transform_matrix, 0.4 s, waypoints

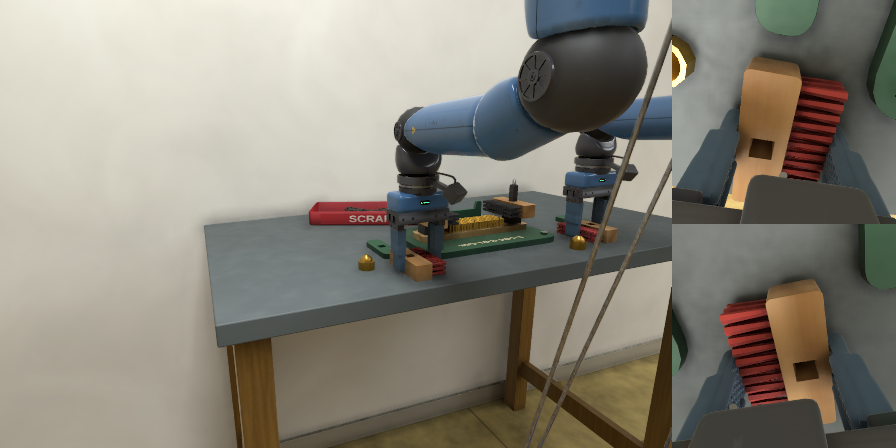R 376 -230 839, 0 0 -100, -2 -100 0, 61. L 354 193 838, 0 0 -100, -3 -100 0, 59. Base. Camera -252 552 1083, 92 -32 -25, -34 -94 -3
right matrix: 1.000 -0.018 0.000 0.376 -0.018 -1.000 0.000 -0.230 0.000 0.000 -1.000 0.839; gripper: 0.061
left matrix: 1.000 -0.027 -0.004 0.354 -0.027 -1.000 -0.003 0.193 -0.004 0.003 -1.000 0.838; gripper: 0.059
base: 0.000 0.000 0.000

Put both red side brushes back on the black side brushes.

right matrix: 1.000 -0.018 -0.001 0.376 -0.018 -1.000 0.000 -0.230 -0.001 0.000 -1.000 0.842; gripper: 0.047
left matrix: 1.000 -0.026 -0.004 0.354 -0.026 -1.000 -0.003 0.193 -0.004 0.003 -1.000 0.842; gripper: 0.047
